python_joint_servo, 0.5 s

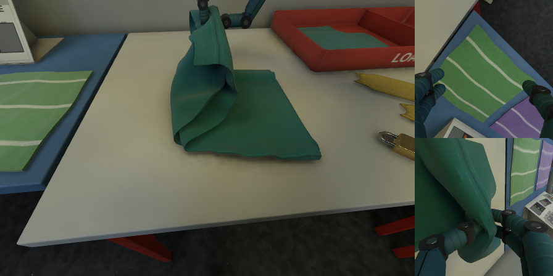R joints 56 59 -46 97 99 -57 -39, 512 -123 947, 19 67 -71, 15 70 70, 2, tips 0 -7 141, 12 11 145, -12 12 145. L joints 74 69 -49 99 92 -102 -16, 461 291 1027, -1 -1 -100, -48 88 0, 105, tips 0 62 146, 12 -61 147, -12 -61 147. Torso joints 486. Base. Head -16 50. Camera 182 -21 1038, 62 -18 -77, -27 -96 0
right.servo_j([0.975, 1.024, -0.794, 1.695, 1.727, -0.994, -0.685])
right.gripper.move(0.002)
right.move_thumb(0.000, -0.007, 0.141)
right.move_index(0.012, 0.011, 0.145)
right.move_middle(-0.012, 0.012, 0.145)
left.servo_j([1.289, 1.209, -0.854, 1.730, 1.614, -1.781, -0.272])
left.gripper.move(0.105)
left.move_thumb(0.000, 0.062, 0.146)
left.move_index(0.012, -0.061, 0.147)
left.move_middle(-0.012, -0.061, 0.147)
torso.move(0.486)
base.move(0.000, 0.000, 0.000)
head.move(-0.278, 0.874)

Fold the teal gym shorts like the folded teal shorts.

right.servo_j([0.872, 1.074, -0.754, 1.672, 1.834, -0.949, -0.847])
right.gripper.move(0.000)
right.move_thumb(0.000, 0.015, 0.128)
right.move_index(0.012, -0.010, 0.134)
right.move_middle(-0.012, -0.011, 0.134)
left.move_index(0.012, -0.060, 0.147)
left.move_middle(-0.012, -0.060, 0.147)
head.move(-0.276, 0.872)
